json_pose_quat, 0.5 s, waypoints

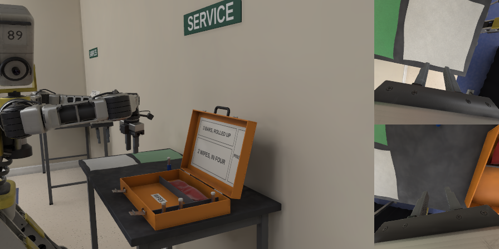R 461 -10 129, 1 14 -99, 32 -94 -13, 41. L 432 415 93, 0 -20 -98, -100 0 0, 36. Base. Camera 64 -1391 450, 42 89 -16, 90 -43 -3
{"right": {"position": [0.461, -0.010, 0.129], "rotation": [0.070, -0.984, -0.161, -0.016], "gripper": 0.041}, "left": {"position": [0.432, 0.415, 0.093], "rotation": [0.072, 0.702, -0.704, 0.073], "gripper": 0.036}, "base": [0.000, 0.000, 0.000]}

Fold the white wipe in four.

{"right": {"position": [0.449, 0.085, 0.103], "rotation": [0.088, -0.894, -0.436, -0.059]}}
